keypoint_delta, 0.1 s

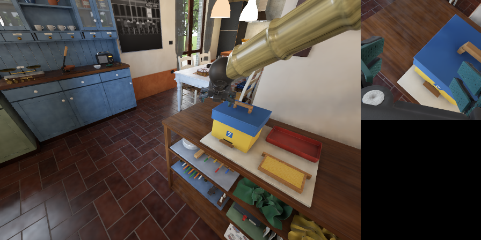R 171 280 595, 16 73 67, 96 4 -28, 112. Base. Camera 540, 0 55 83, 100 0 0

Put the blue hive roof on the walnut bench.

R533494512559497518534487459 B500500500
